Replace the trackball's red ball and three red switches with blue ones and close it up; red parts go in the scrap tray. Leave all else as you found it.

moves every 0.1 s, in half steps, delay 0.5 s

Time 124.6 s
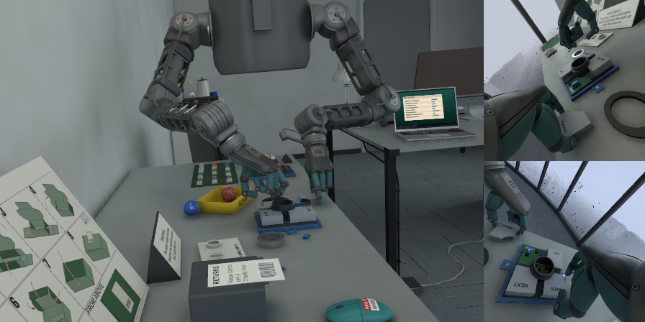C512 R509582508500600500594500467018t517524606i517570608m506544574r490540566e440528589 L545595549500600500496500600029t515484624i515424625m506456571r490459563e615544632

L468444449m500500497r500499497e465496449
L454470420
L447488410
L453498419500498500500m500499498r500499499
L469512446
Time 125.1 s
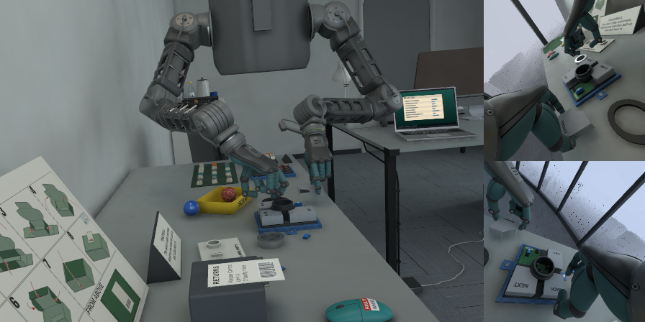C512 R509582508500600500594500467018t517524606i517570608m506544574r490540566e440528589 L545586548500600500496500600029t515484624i516424625m506456567r490459559e616543629

L485522474
L497520492
L499510498
hold
hold
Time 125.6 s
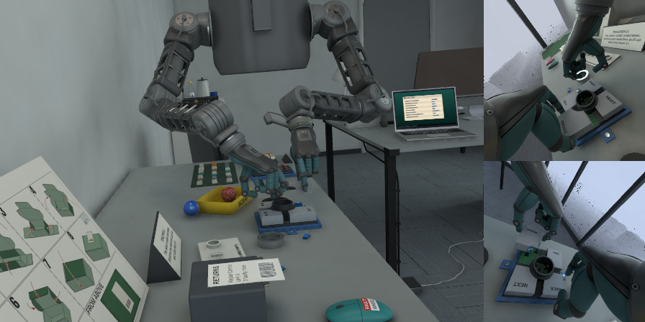C512 R509582508500600500594500467018t517524606i517570608m506544574r490540566e440528589 L533580529500600501495499600029t515484624i516424625m507456563r490458556e602541614

hold
hold
hold
L503510501500498500500
L506518501
L504522502499498498500
